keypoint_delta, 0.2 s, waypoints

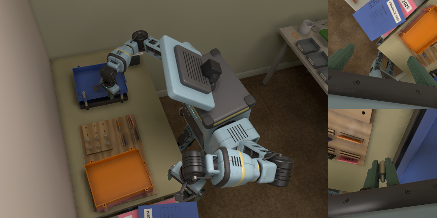R -195 1435 1025, -1 100 0, -74 0 67, 14. L 158 1043 354, -1 100 0, -78 -1 62, 110. Base. Camera 1611, 7 83 55, 100 -8 0

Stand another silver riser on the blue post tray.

R527484542492499506513499489 L500500500 B500500500
